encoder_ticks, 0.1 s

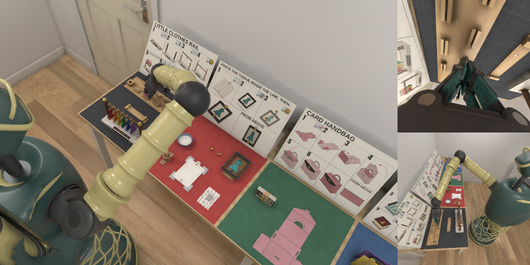R joints 124 19 41 100 -38 -33 141, 768 43 64, 7 42 -91, -99 17 0, 2. Torso joints 529. Base. Camera -83 -691 1310, 51 26 -82, 50 -86 4
3464,2263,2518,3181,1619,1672,3651,2,529,0,0,2048

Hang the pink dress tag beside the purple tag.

3473,2261,2521,3180,1626,1665,3652,0,529,0,0,2048
